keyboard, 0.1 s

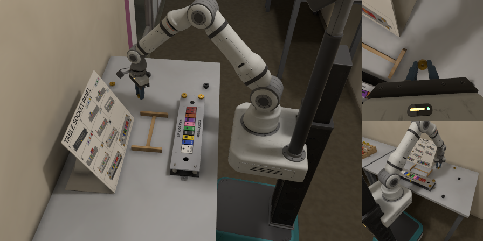R -175 1073 1333, 0 100 0, -54 0 84, 25. Base. Camera 1145, 1 68 73, 100 -1 0

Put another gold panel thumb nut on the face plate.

> d11 r2 s27 q9 x25
